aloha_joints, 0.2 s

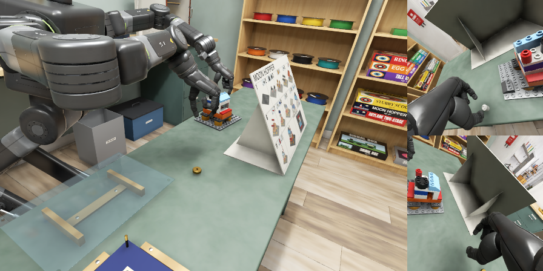R joints 101 43 -90 122 57 -79 74, 496 -100 883, 0 0 -100, 99 14 0, 17, tips 15 25 125, 15 70 125, 6 43 74, -10 40 66, -22 40 59. L joints 116 58 -120 102 70 -43 43, 577 287 821, 0 0 -100, -98 21 0, 17, tips 15 -25 124, 15 -69 125, 6 -44 74, -10 -40 66, -21 -39 60. Torso joints 189. Base. Camera 492 -760 1173, 1 87 -49, 100 3 8
[2.017, 1.013, -2.089, 1.784, 1.214, -0.745, 0.758, 0.17, 0.015, -0.025, 0.124, 0.015, -0.069, 0.125, 0.006, -0.044, 0.074, -0.010, -0.040, 0.066, -0.021, -0.039, 0.060, 1.770, 0.749, -1.566, 2.127, 0.992, -1.372, 1.299, 0.18, 0.015, 0.025, 0.125, 0.015, 0.070, 0.125, 0.006, 0.043, 0.074, -0.010, 0.040, 0.066, -0.022, 0.040, 0.059, 0.189, 0.000, 0.000, 0.000]

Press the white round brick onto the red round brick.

[2.017, 1.013, -2.090, 1.784, 1.214, -0.745, 0.758, 0.18, 0.015, -0.025, 0.124, 0.015, -0.069, 0.125, 0.006, -0.044, 0.075, -0.010, -0.040, 0.066, -0.021, -0.039, 0.059, 1.769, 0.748, -1.566, 2.123, 0.991, -1.371, 1.298, 0.18, 0.015, 0.025, 0.125, 0.015, 0.069, 0.125, 0.006, 0.043, 0.073, -0.010, 0.040, 0.065, -0.021, 0.040, 0.059, 0.189, 0.000, 0.000, 0.000]
